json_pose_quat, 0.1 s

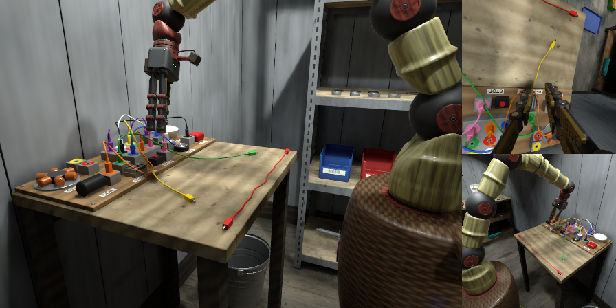R 648 123 143, -9 38 -92, -19 90 39, 25. Base. Camera 191 737 310, 37 -87 -31, -92 -39 0
{"arm": {"position": [0.648, 0.123, 0.143], "rotation": [0.027, 0.103, -0.974, -0.200], "gripper": 0.025}, "base": [0.000, 0.000, 0.000]}

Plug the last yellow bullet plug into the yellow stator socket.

{"arm": {"position": [0.617, 0.141, 0.125], "rotation": [0.096, 0.049, -0.974, -0.201]}}
